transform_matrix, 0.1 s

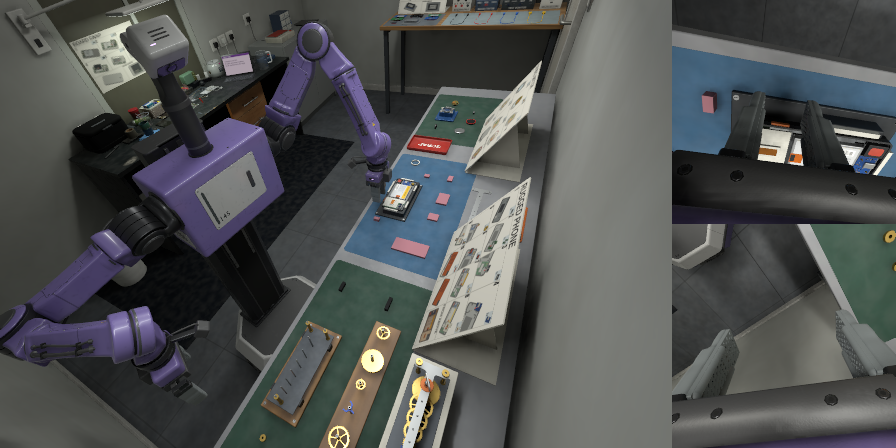R 368 -390 142, 0 0 -100, 97 -25 0, 94. L 354 391 47, 0 0 -100, -16 99 0, 36. Base. Camera 836 -328 801, -50 49 -71, 79 60 -14
right matrix: 0.250 0.968 0.003 0.368 0.968 -0.250 -0.004 -0.390 -0.003 0.004 -1.000 0.142; gripper: 0.094
left matrix: -0.988 -0.156 0.001 0.354 -0.156 0.988 0.000 0.391 -0.001 -0.001 -1.000 0.047; gripper: 0.036
base: 0.000 0.000 0.000

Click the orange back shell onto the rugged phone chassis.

right matrix: 0.250 0.968 0.003 0.368 0.968 -0.250 -0.003 -0.390 -0.003 0.004 -1.000 0.142
left matrix: -0.988 -0.156 -0.001 0.352 -0.156 0.988 -0.003 0.391 0.001 -0.003 -1.000 0.068; gripper: 0.050
